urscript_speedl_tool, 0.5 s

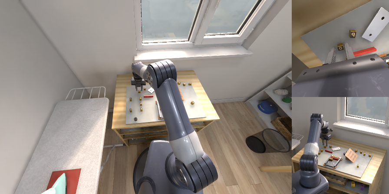R -55 673 553, 0 100 -1, 100 0 -1, 30. Base. Head 15 55. Camera 724, 0 82 57, 100 0 0

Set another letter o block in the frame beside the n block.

speedl(in_tool([0.000, 0.000, 0.018, 0.00, 0.00, 0.00]), a=5)
rq_move(227)
set_base([0.000, 0.000, 0.000])
set_head([0.00, 0.00])
